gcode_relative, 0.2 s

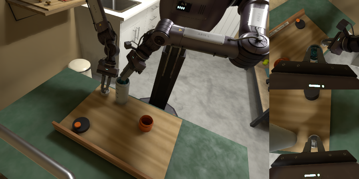R 344 -326 55, 50 0 -87, 1 -100 0, 18. L 365 -213 192, 30 -46 -84, -83 -55 0, 20. Base. Camera 879 -43 644, -70 -14 -70, -30 95 10

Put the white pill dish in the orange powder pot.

T1 G91 G1 X2.8 Y0.4 Z-10.8
T2 G91 G1 X11.3 Y26.7 Z8.3 A-1.7 B-1.4 C0.5 S19.5
